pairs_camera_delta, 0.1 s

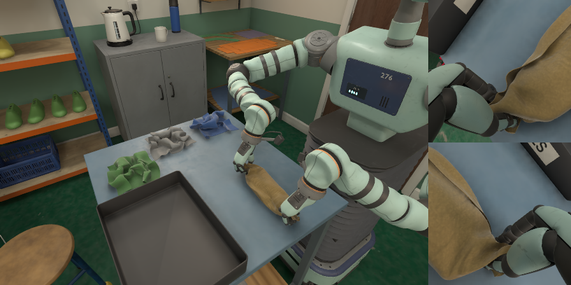R 110 95 800, 27 66 70, -81 55 -21, 0, tips 11 31 105, 17 42 105, 2 41 105. L 212 205 650, 27 66 70, 84 -52 16, 0, tips 13 -29 105, 18 -42 105, 4 -40 105. Base. Camera 576, -1 -80 -60

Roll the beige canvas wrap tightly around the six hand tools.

R: position x=-3 y=-1 z=-2 rotation rx=+2.9 ry=+2.8 rz=-3.8 thumb thumb_x=+6 thumb_y=+35 thumb_z=-20 index index_x=-2 index_y=-22 index_z=-13 middle middle_x=+2 middle_y=-11 middle_z=-6 | L: position x=-2 y=-1 z=-2 rotation rx=+2.9 ry=+2.8 rz=-3.8 thumb thumb_x=+4 thumb_y=-36 thumb_z=-20 index index_x=-4 index_y=+24 index_z=-13 middle middle_x=+0 middle_y=+12 middle_z=-7 | base forward=+0 left=+0 turn_left=+0.0
